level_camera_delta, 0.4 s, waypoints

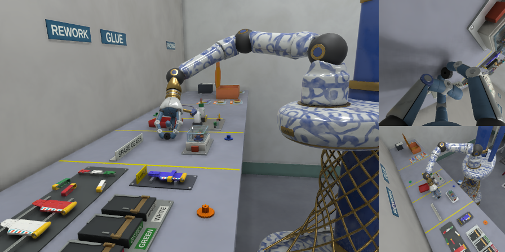R -88 268 928, -11 80 -59, -14 -60 -79, 30, tips 0 29 103, 17 10 148, -19 9 148. Base. Camera 282, -1 25 97, 100 4 0

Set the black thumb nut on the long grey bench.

R500494500500500500485t500500500i490499496m510498497
